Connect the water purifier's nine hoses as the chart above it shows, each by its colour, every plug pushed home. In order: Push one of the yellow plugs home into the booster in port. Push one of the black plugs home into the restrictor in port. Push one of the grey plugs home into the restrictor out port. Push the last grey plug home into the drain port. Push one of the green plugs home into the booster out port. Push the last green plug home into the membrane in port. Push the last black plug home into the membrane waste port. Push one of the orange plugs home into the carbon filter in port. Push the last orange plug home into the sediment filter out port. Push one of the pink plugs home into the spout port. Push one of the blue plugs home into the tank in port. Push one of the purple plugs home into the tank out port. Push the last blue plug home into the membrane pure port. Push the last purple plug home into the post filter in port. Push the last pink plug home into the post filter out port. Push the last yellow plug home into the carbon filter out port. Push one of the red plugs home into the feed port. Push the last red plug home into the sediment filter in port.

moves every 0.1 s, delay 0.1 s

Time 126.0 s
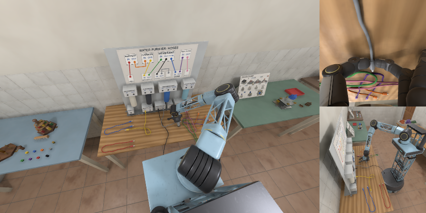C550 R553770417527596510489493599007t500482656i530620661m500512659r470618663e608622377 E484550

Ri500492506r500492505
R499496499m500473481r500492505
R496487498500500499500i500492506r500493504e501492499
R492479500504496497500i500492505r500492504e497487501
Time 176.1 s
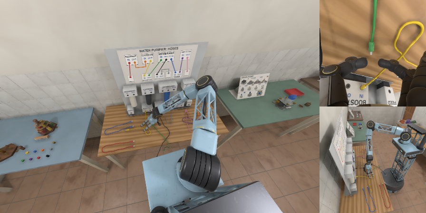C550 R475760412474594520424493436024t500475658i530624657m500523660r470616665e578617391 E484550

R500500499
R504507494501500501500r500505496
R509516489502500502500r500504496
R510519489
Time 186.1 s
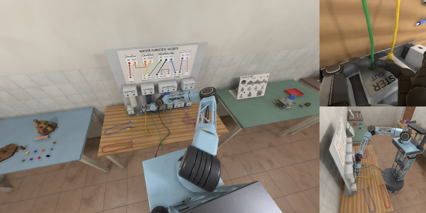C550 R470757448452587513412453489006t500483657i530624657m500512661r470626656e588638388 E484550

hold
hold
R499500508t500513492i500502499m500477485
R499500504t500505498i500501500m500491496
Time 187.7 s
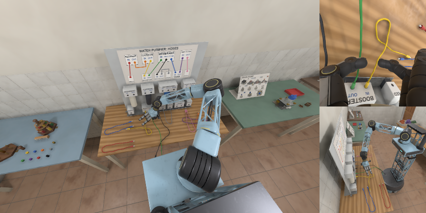C550 R476745408472595488419470449024t500475657i530616665m500522660r470625657e588618387 E484550

R508508440496476489500e471493510
R510513440496476489500e470500510
R510515440496476489500i500505496e465504511
R510517440496475489500i500505496e456505512
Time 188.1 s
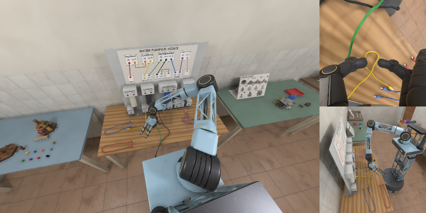C550 R479749381494597478439479424024t500475657i530618663m500522660r470625657e577615391 E484550

R509517440497473489500i500505496e447504513
R508516440498472488500i500504496e438507512
R508514440500473488500e432511509
R508513441501473489500e431513506
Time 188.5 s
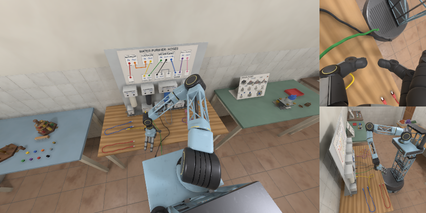C550 R483757356519595477469483406024t500475658i530623659m500522660r470625657e556618396 E484550

R508511446501474491500e430516501
R508512450501476491500
R508516455502477491500
R508523462502477491500e431533488
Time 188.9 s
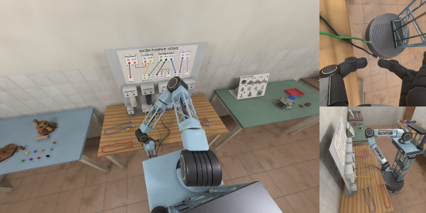C550 R487762332539592490505487401024t500475658i530624657m500522660r470625657e526624397 E484550

R507528468501477491500e434540482
R507536476501477490500e435543477
R506545485502477489500e437549470
R506553493502477489500e442551465
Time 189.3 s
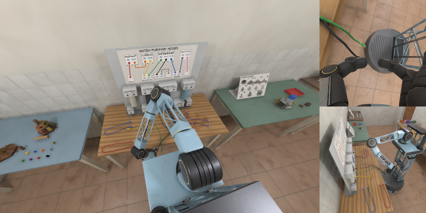C550 R490774319551585508537486408024t500475658i530625657m500522660r470625657e496640390 E484550

R506557500502477489500e448552460
R506558505503477489500e455551458
R506556508504479490500e464549458
R508548511504483493500e477541466
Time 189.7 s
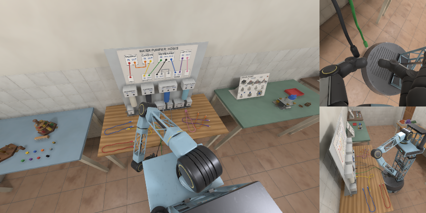C550 R493799318560575530563479425024t500475658i530625657m500522660r470625657e473663374 E484550

R511532514502490496500
R511517514501495499500
R506506508
R501501501500499500500
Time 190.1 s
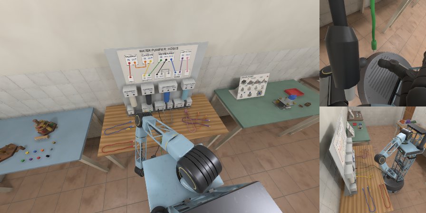C550 R497814324559568543573476436024t500475658i530625657m500522660r470625657e467675364 E484550

hold
R500500500
hold
hold
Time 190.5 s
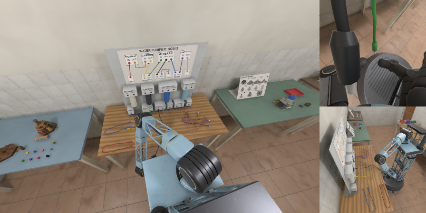C550 R497814325559568543574476437024t500475658i530625657m500522660r470625657e467675364 E484550

hold
hold
R507497507501499497500
R513494513501497494500e500499501
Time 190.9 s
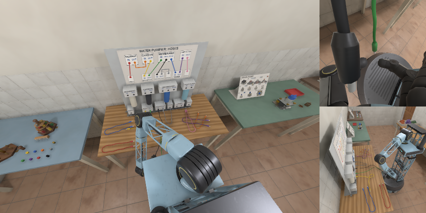C550 R497814325559568543574476437024t500475658i530625657m500522660r470625657e467675364 E484550

R514495515501496494500e502500502
R513497514501497495500
R512501512
R511503510
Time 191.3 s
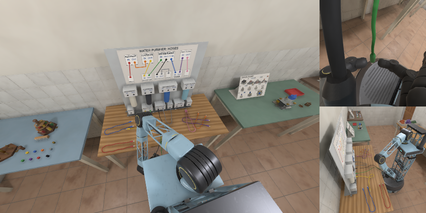C550 R503812331562563547575471440024t500475658i530625657m500522660r470625657e467675365 E484550

R506502506
R502500502
hold
hold
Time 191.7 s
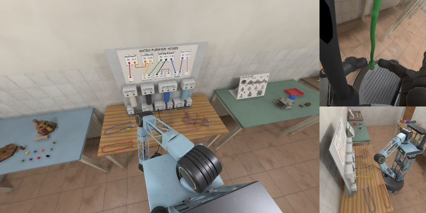C550 R506813333563562547575470440024t500475658i530625657m500522660r470625657e468675365 E484550

R500501500
R499503499
hold
hold
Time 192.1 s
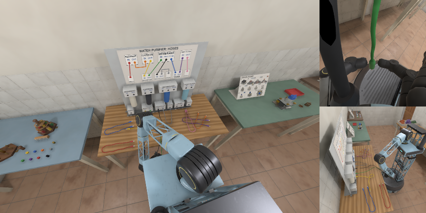C550 R506813333563562547574470440024t500475658i530625657m500522660r470625657e468675365 E484550

hold
hold
R500497500
R499495500
R499496500
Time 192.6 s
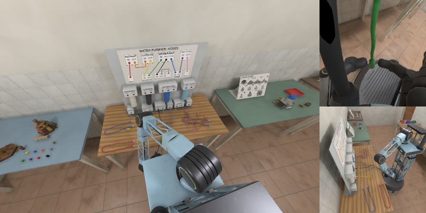C550 R506813333563562547575470440024t500475658i530625657m500522660r470625657e468675365 E484550

hold
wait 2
Rt500503500m500497500
Rt500505500m500495500
hold
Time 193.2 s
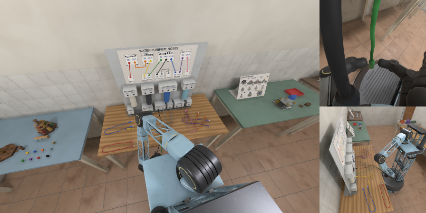C550 R506812333563562547575470440024t500475658i530625657m500522660r470625657e468674365 E484550

Rt500504500m500495500
Rt500503500m500495500
Rt500503500m500495500
Rt500499500m500499500
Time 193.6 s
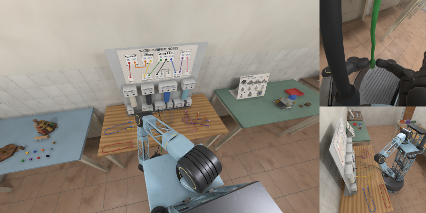C550 R506812333563562547575470440014t500480658i530625657m500517660r470625657e468674365 E484550

Rt500505497i500496503m500490494r500497502
Rt500512493i500493506m500480487r500494505
Rt500517490i500492506m500474482r500492506
Rt500516490i500492506m500476484r500492506
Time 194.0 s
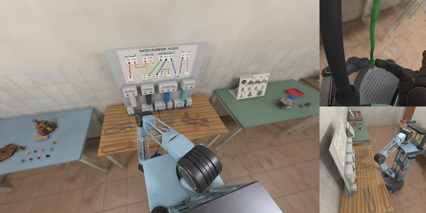C550 R506812333563562547575470440009t500481657i530621659m500513659r470622659e468674365 E484550

Rt500517491i500492506m500475484r500492506
Ri500492505r500492505
Ri500492505r500492505
Ri500492505r500492505
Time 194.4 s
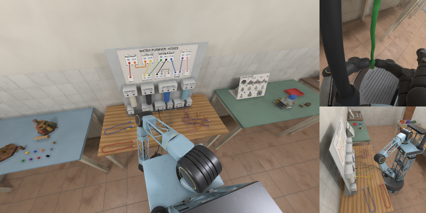C550 R506812333563562547575470440008t500482657i530612667m500513659r470613666e468674365 E484550

R499493500i500492504m500474483r500492505e501497502
R498481498500499500500i500493504r500492505e499488505
R497467496501495500500i500493504r500492504e491479503
R497454493503490501500r500492504e480473496
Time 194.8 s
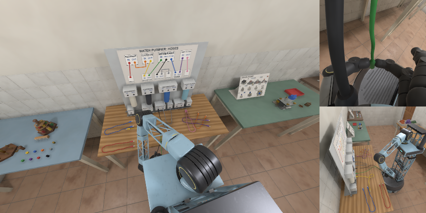C550 R505808333562562548575470441008t500482657i530602672m500513659r470603672e468672366 E484550

R498444493504484502500i500495503r500494503e472468490
R499439495505480503500e468467485
R498438503506481505500e472464487
R495439513505486506500e483456497
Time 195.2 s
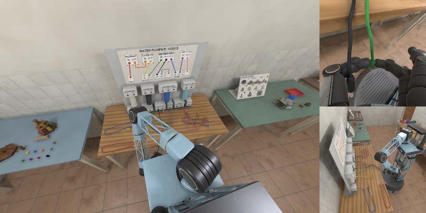C550 R504785330548562563587476458008t500482657i530597675m500513659r470595676e457658364 E484550

R494445524503493505500e498447510
R493455533502500504500e513441522
R492462538501506504500e524438526
R492468541500510505500e533437526
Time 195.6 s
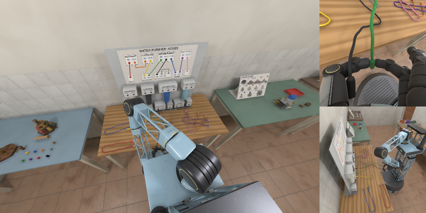C550 R501762340534562570593485468008t500482657i530596676m500513659r470595676e456635368 E484550

R492473542499512505500e539438525
R491475545498515504500e546439523
R490474549498517505500e550438519
R490475553497520506500e555442515
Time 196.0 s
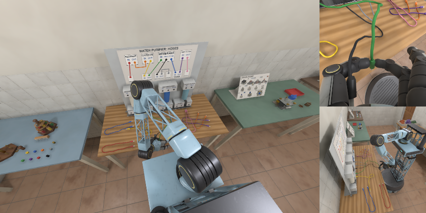C550 R497749358542566562587491451008t500482657i530596676m500513659r470595676e473608378 E484550

R490475556497523507500e557446512
R490475558496526508500e558454509
R491475559495529509500e558463507
R494476555495531511500e558473506
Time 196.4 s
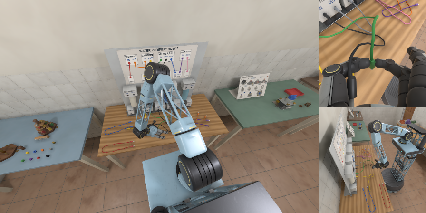C550 R494738382553573542566496425008t500482657i530596676m500513659r470595676e498584384 E484550

R497476547495533512500e559481506
R502477536494533514500e560486505
R506480523495532516500e562488503
R511483511495531517500e557483497
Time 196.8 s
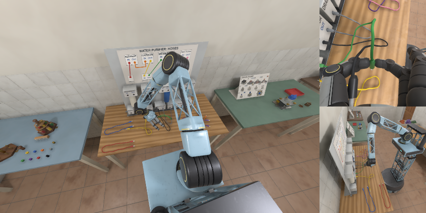C550 R492727401551585509523497403008t500482657i530596676m500513659r470595676e523575386 E484550

R514484502495530518500e542470486
R514483498497530519500e536464480
R513483500498529518500e546473482
R513483505499529517500
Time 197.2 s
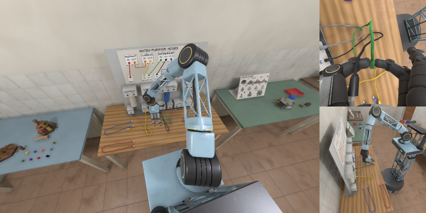C550 R497720404526596486479492403008t500482657i530596676m500513659r470595676e542563381 E484550

R512480517499530517500
R510475528499531517500
R510471535498530516500
R511469538498529516500
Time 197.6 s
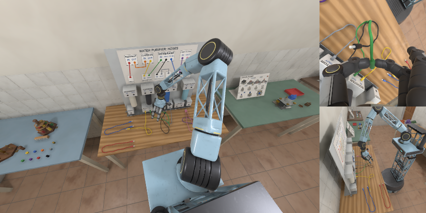C550 R501710411493598483442482421008t500482657i530596676m500513659r470595676e566558374 E484550

R513466536498528517500e550502481
R515464532498527518500e544496477
R517463531499526519500e545499476
R518464533500526519500
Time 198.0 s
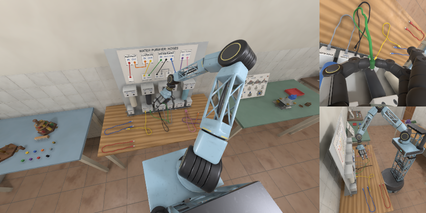C550 R506694428464593490421464451008t500482657i530596676m500513659r470595676e585557365 E484550

R515471533500522517500
R506487531500513511500
R498500524500506505500
R495504512500502502500
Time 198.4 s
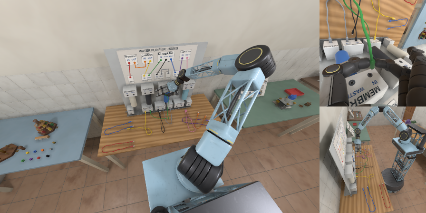C550 R512682443443582505420446476008t500482657i530596676m500513659r470595676e600560359 E484550

hold
hold
R500501499
R499501500
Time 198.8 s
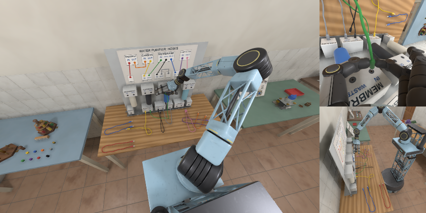C550 R511682446442581507420444477008t500482657i530596676m500513659r470595676e601563360 E484550

hold
hold
R499500499
hold
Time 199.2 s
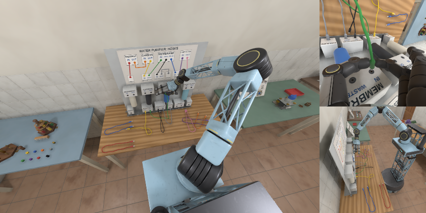C550 R511683446442581507420444477008t500482657i530596676m500513659r470595676e601563360 E484550

hold
hold
hold
Rt500517490i500514493m500473483r500514492
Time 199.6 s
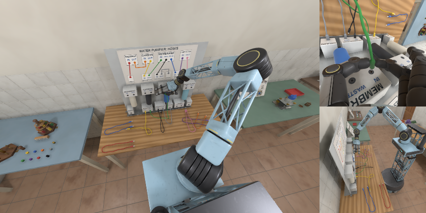C550 R511683446442581507420444477008t500482657i530596676m500513659r470595676e601563360 E484550

Ri500517491r500517491
Ri500516490r500517490
Ri500515489r500516489
Ri500513490r500515488
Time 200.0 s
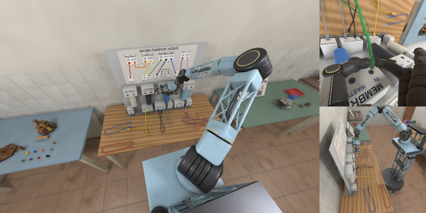C550 R511683446442581507420444477008t500482657i530611668m500513659r470610668e601563360 E484550

Ri500512490r500512490
Rr500508494
Ri500503497
hold
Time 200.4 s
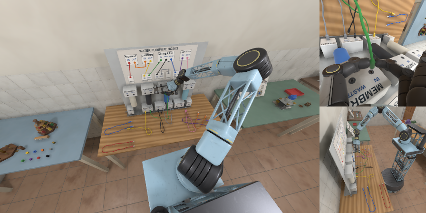C550 R511683446442581507420444477008t500482657i530623658m500513659r470625657e601563360 E484550

hold
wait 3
R501499501
hold
R500500500
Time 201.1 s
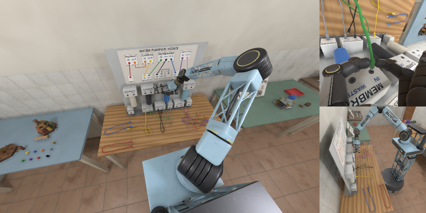C550 R511683446442581507420445477008t500482657i530624658m500513659r470626655e602563360 E484550

hold
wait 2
R498501501502503501500
R496503502505506501500
R495504503507508502500
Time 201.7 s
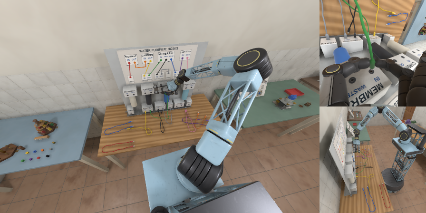C550 R511683446441581508420444478008t500482657i530624658m500513659r470626655e602563359 E484550

R494504503508509503500
R495504503508508502500
R496503503506506501500
R497501501503503501500
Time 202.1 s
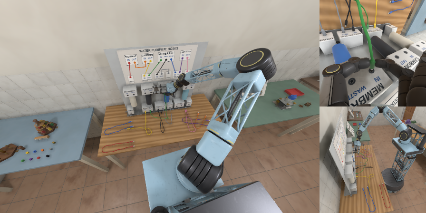C550 R508685448441577524419444481008t500482657i530624658m500513659r470626655e603562358 E484550

R499500500
hold
hold
hold
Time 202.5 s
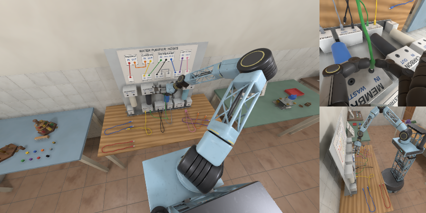C550 R508685448441576528419444482008t500482657i530624658m500513659r470626655e604562357 E484550

hold
R500500501
R499501504501501500500
R498501507502501500500
